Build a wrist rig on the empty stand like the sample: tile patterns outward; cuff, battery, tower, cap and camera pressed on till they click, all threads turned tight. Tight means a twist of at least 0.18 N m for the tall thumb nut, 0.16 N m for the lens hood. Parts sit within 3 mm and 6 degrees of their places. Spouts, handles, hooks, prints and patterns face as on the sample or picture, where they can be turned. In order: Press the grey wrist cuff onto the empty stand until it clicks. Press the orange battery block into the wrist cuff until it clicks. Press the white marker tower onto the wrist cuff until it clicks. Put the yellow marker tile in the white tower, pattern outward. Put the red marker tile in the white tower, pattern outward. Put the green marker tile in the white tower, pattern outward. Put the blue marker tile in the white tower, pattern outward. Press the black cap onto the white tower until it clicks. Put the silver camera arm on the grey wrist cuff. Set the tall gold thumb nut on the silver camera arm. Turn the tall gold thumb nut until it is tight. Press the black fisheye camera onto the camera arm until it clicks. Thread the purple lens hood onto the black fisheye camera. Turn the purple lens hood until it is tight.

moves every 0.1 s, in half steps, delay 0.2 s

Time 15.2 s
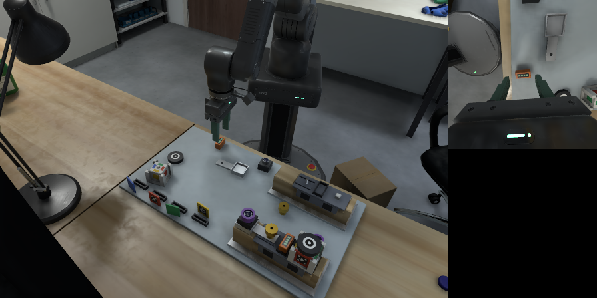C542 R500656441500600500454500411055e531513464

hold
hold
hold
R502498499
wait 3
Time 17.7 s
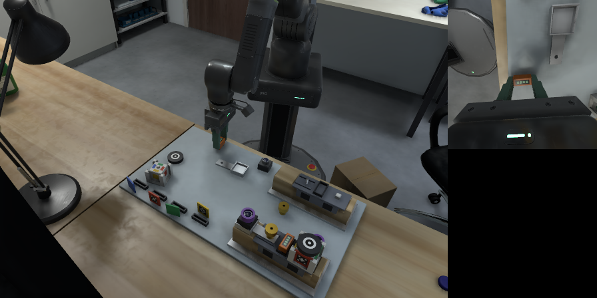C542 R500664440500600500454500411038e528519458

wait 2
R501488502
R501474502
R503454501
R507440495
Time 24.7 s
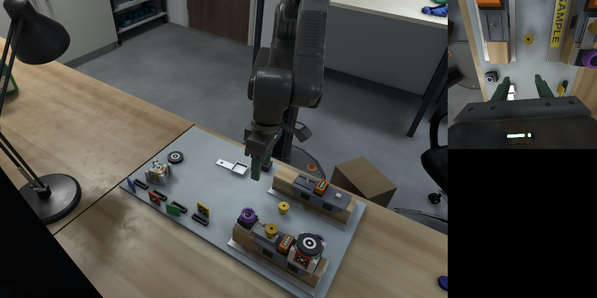C542 R522644391500600500452500412054e550519450

R385504529499492503500
R386504526501492502500
R386504526500492500500
R387504528500492500500
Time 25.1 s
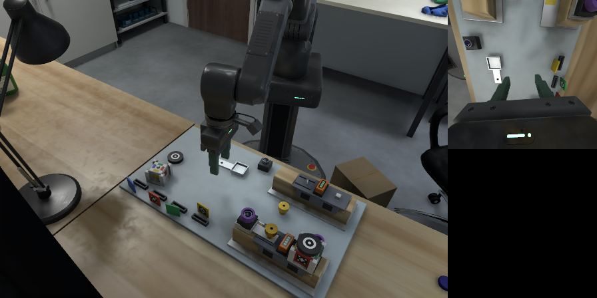C542 R493645397500600500458500409054e533522451

R387504528501492502500
R392506526501492502500
R404510522498494501500
R430512517498496501500
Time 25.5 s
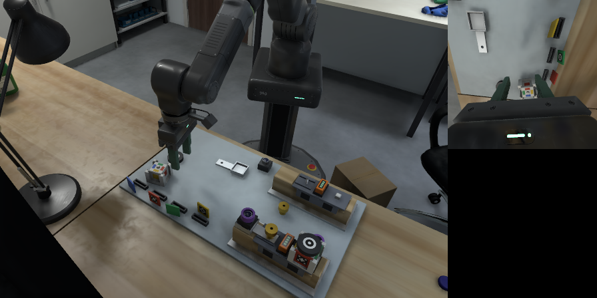C542 R469646403500600500464501407054e519528453

R461512510501496502500
R484508504
hold
hold
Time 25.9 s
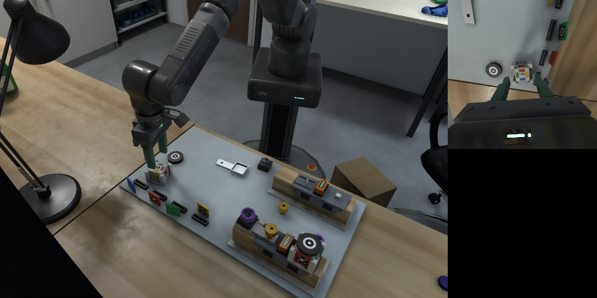C542 R458649405500600500467500406054e512532453

hold
hold
hold
R504498501
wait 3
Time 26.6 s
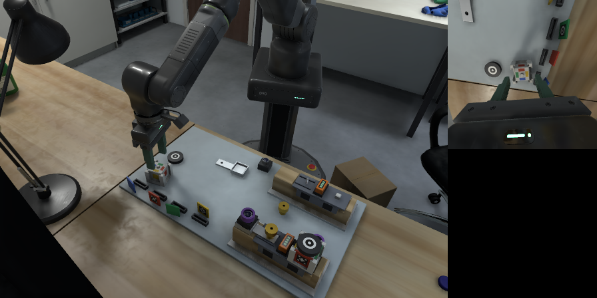C542 R458649405500600500467500406054e512532453

R503504503
R501514504
R501526504
R501534502
R501534502
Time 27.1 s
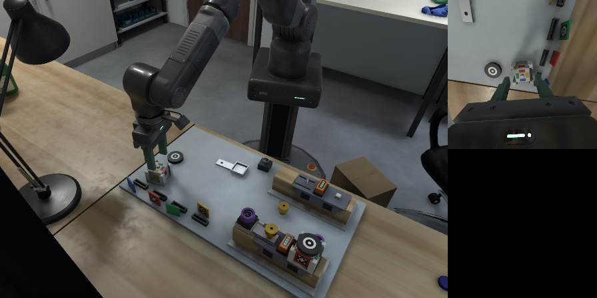C542 R458652405500600500467500406054e512534452

R501530502
R501522502
R503514501
R503506501
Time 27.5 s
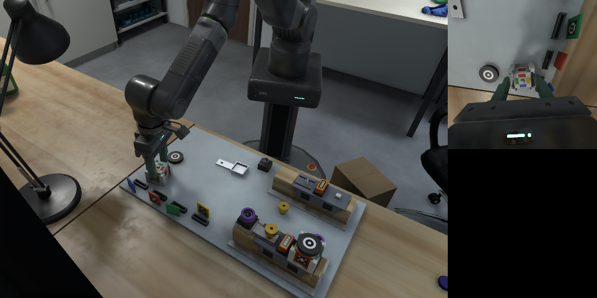C542 R458659406500600500467500406054e510538450

hold
hold
R501498502500500500460
R501498502500500500460
R503498501500500500460
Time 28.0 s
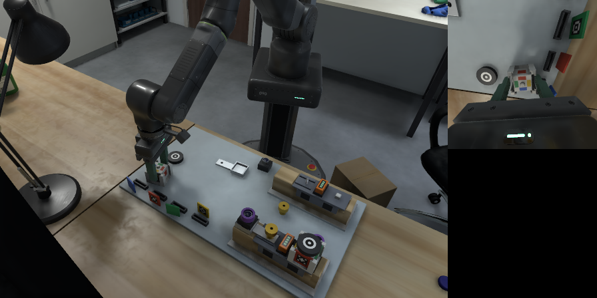C542 R458660406500600500467500406054e510538449

hold
R503498501500500500460
R503498501500500500490
R501498502500500500490
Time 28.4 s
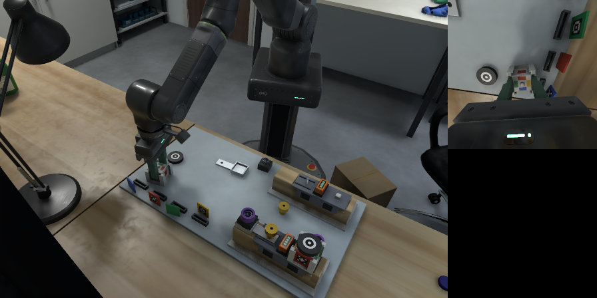C542 R458661406500600500467500406037e510538449

R501498502498500501490
hold
hold
R502498499
hold
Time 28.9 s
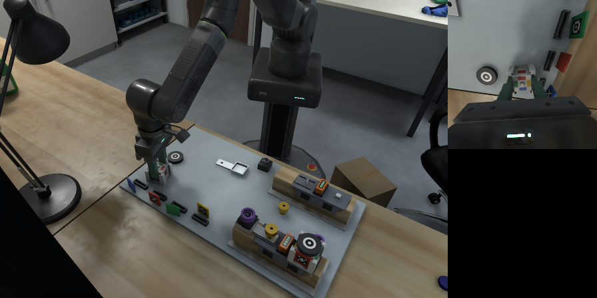C542 R458660406500600500467500406037e510538450

R503498501
hold
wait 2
R503488501
R503474501
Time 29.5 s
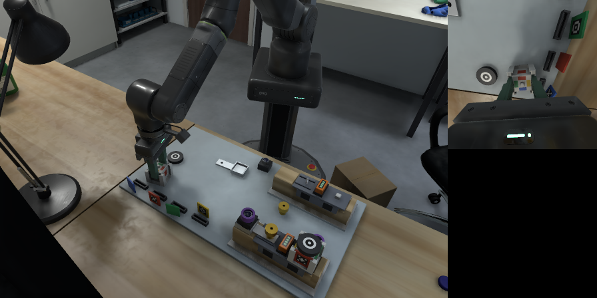C542 R458660406500600500467500406037e510538450

R503454501
R506442500500502500500
R526442495500510500500
R549452489500522500500
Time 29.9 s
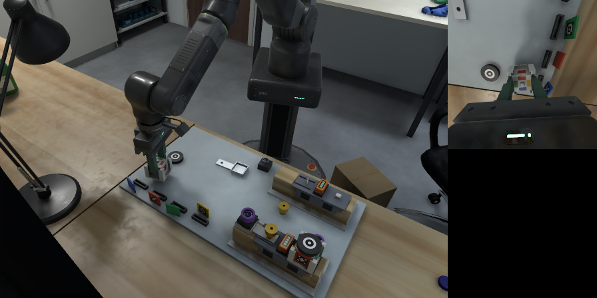C542 R458652405500600500466500406037e512533452

R578466480502536499500
R599478475502546499500
R611484472500550500500
R613486472500552500500
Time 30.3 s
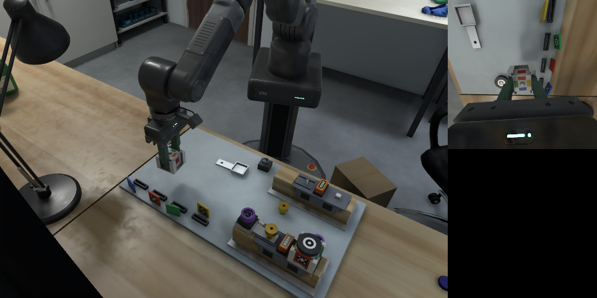C542 R474645401500600500444500417037e522526453

R613486472500552500500
R613486472500552500500
R611484472500552500500
R611486472499552498500
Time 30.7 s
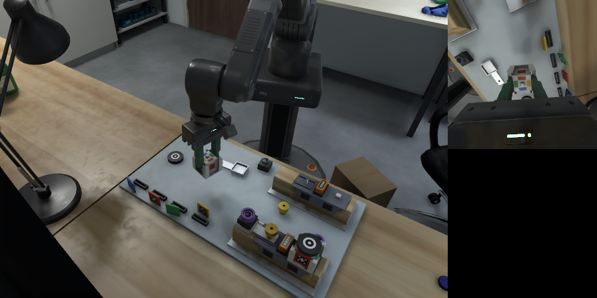C542 R495642396499600500420500440037e533522452

R611486472497552499500
R611486472500552500500
R612486470500554500500
R611486471499554498500
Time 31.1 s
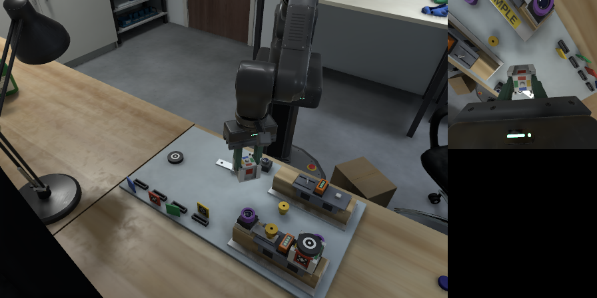C542 R519639389499600500403499475037e546518452

R611486472499552498500
R611486472499552498500
R611490472500552500500
R609494473500552500500
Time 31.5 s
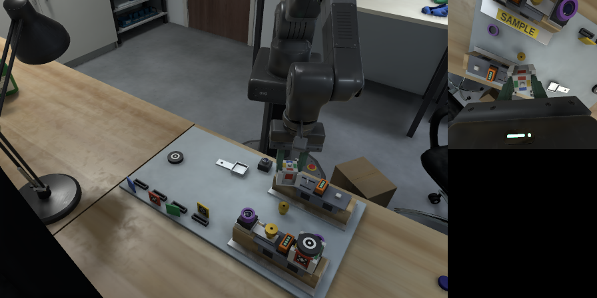C542 R546636382500600500402500520037e562518451

R597502475500548500500
R582508479497540499500
R553512489499526498500
R526508495499512498500
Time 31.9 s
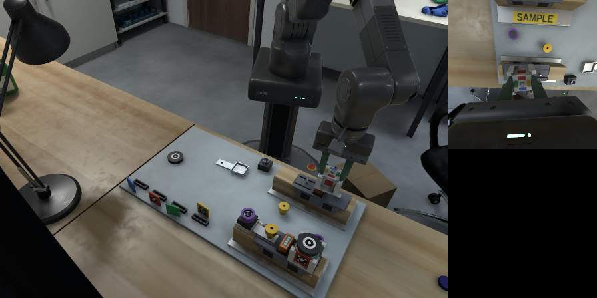C542 R568637376499600500415499552037e573520449

R506504500
R501502502
hold
hold
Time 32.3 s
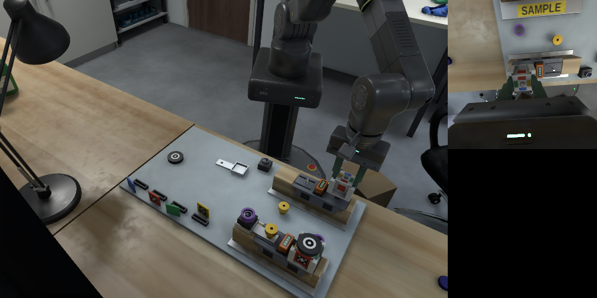C542 R571638375500600500418500557037e575522448

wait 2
R497498503
R495498504
hold
R498498501500502500500
hold
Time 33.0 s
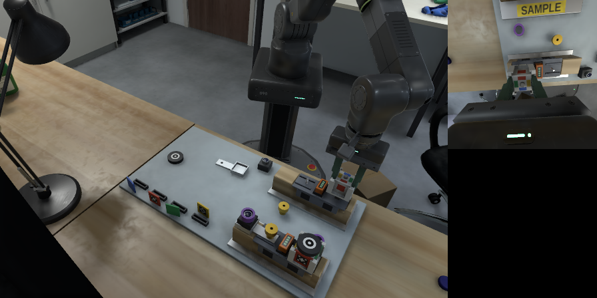C542 R571639376500600500417500556037e575522448

R499498503
R499502503
R499508503
R498514501
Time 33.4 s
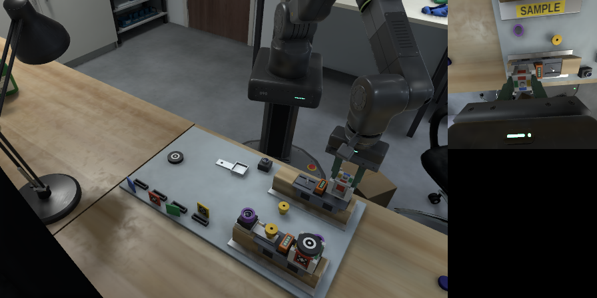C542 R571639376500600500418500557037e575522447

R498520501500502500500
R499524503
R499524503
R501522502
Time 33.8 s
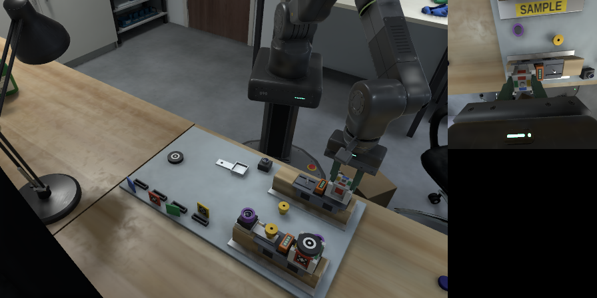C542 R570643375500600501418500558037e575524445

R498526501
R498522501
R498526501
R498530501
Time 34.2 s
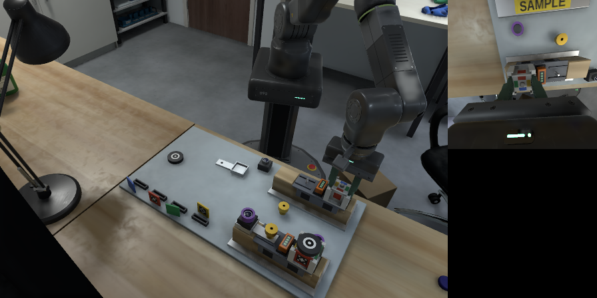C542 R571646376500600500418500558037e575525444

hold
R498526501
R498516501
R498508501
R498498501
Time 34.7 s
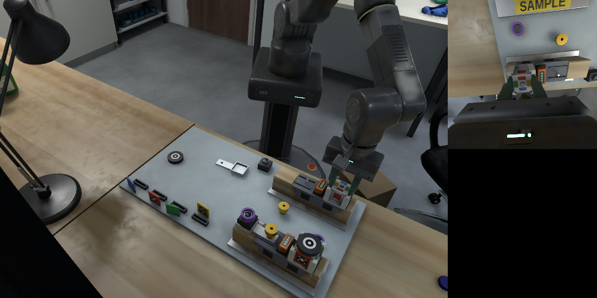C542 R571646376500600500418500558037e575526444

R498494501
hold
hold
R498494501501500502511
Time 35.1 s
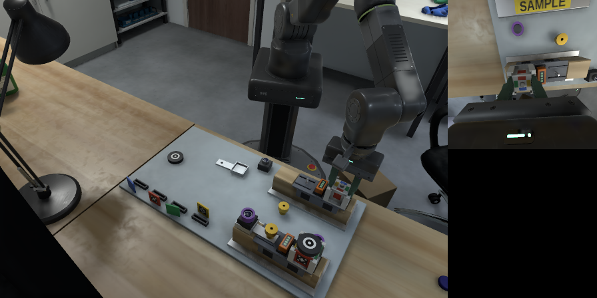C542 R571646376500600500418500558037e575525444

hold
hold
hold
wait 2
R499492503500500500500
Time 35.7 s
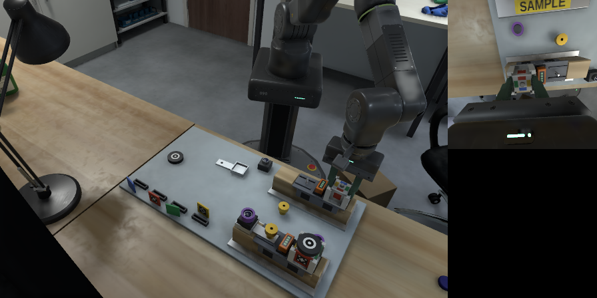C542 R571645375500600500418500558048e575525444

R499482503
R492468503500496500500
R480456503500490500500
R454460502500476500471
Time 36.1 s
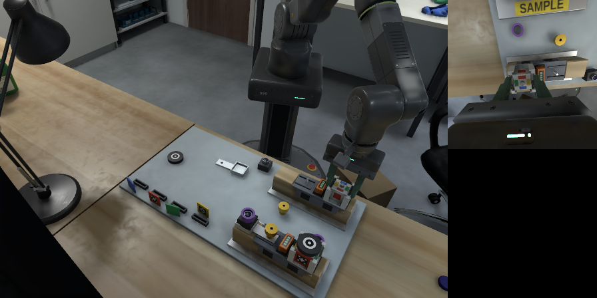C542 R570643375500600500418500558048e575523446

R419478500500458500500
R393500498500444500500
R381514501500436500500
R377520500500434500500
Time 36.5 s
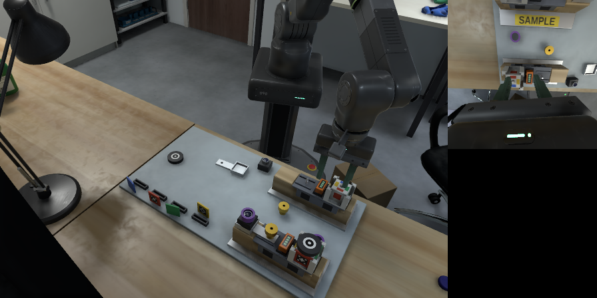C542 R558636375500600500407500537039e566521447

R377522500500434500500
R377524500500432500500
R377524500501432502500
R376524498499432503500
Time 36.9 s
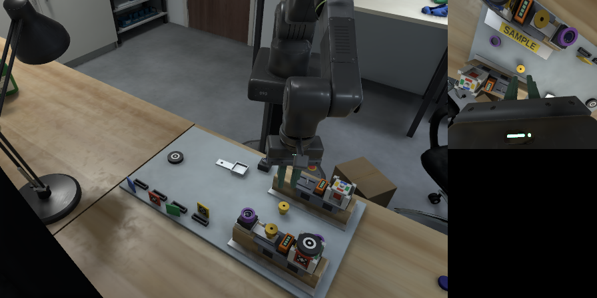C542 R531641375501600500401501489019e552526443

R377524500498432501500
R385524499500436500500
R396526500500442500500
R422524501499456503500
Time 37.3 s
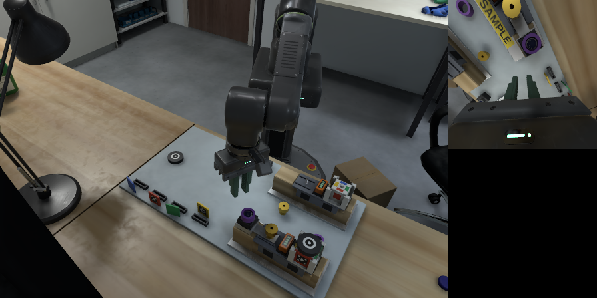C542 R504647374500600500419500442019e537534439

R453520500499474503500
R481512500498488501500
hold
hold
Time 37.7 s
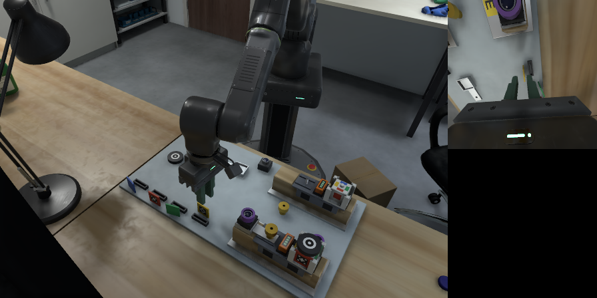C542 R490652374500600500438500422019e530539438

hold
hold
hold
hold
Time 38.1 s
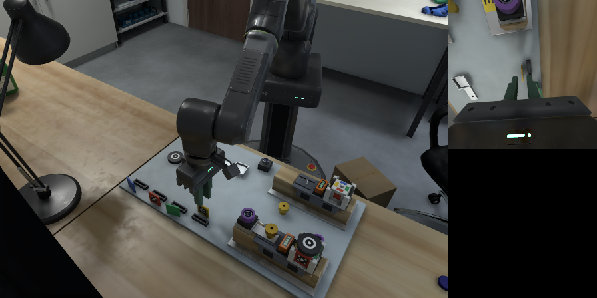C542 R489652374500600500438500422019e530539438

R504498501
hold
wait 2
R501506502
R501514502
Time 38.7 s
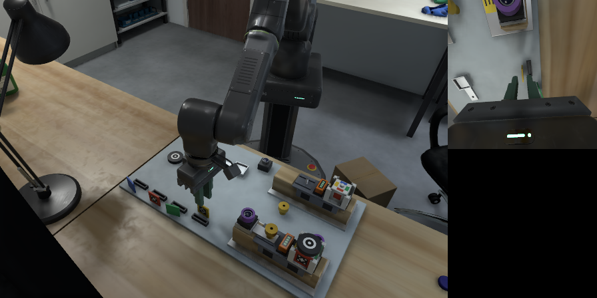C542 R490652374500600500438500422019e531539438

R499524503
R499528503
R500524500
R500514500
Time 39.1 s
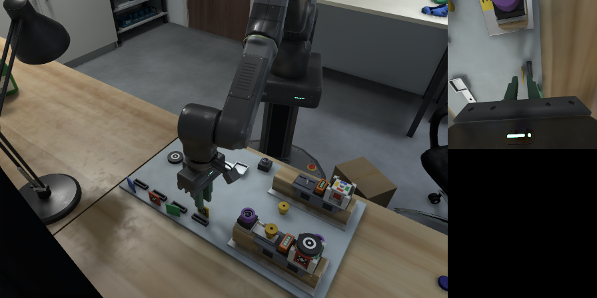C542 R489657374500600500438500422019e530542436

R501506502
hold
hold
R503498501500500500497
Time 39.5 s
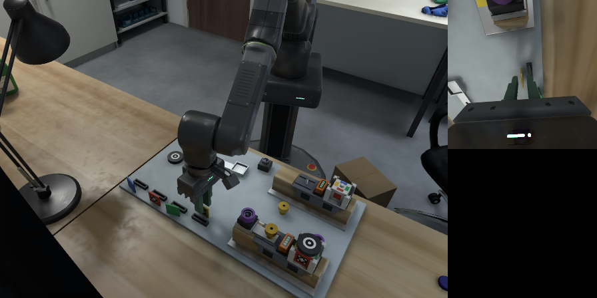C542 R489659374500600500438500422019e529543435

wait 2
R501498502500500500497
hold
R501498502500500500497
hold
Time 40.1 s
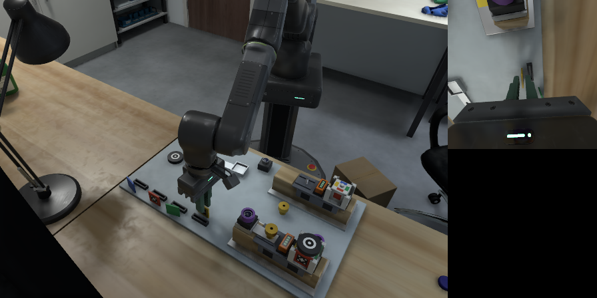C542 R490659374500600500438500422013e530543435

R501498502501500502497
hold
R503500501500500500500
hold
